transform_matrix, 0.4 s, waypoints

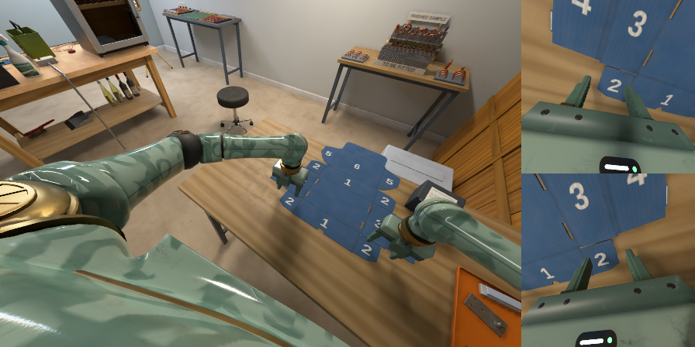R 434 -218 43, 0 5 -100, -26 -96 -5, 60. L 493 112 45, -1 -6 -100, -7 -100 6, 60. Base. Camera 125 35 592, 55 29 -78, 46 -89 0
right matrix: 0.965 -0.263 0.003 0.434 -0.263 -0.963 0.051 -0.218 -0.010 -0.050 -0.999 0.043; gripper: 0.060
left matrix: 0.997 -0.071 -0.006 0.493 -0.072 -0.996 -0.062 0.112 -0.002 0.062 -0.998 0.045; gripper: 0.060
base: 0.000 0.000 0.000

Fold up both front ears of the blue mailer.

right matrix: 0.965 -0.262 0.007 0.433 -0.262 -0.964 0.052 -0.217 -0.007 -0.052 -0.999 0.014
left matrix: 0.997 -0.080 -0.006 0.492 -0.080 -0.995 -0.061 0.111 -0.001 0.062 -0.998 0.016
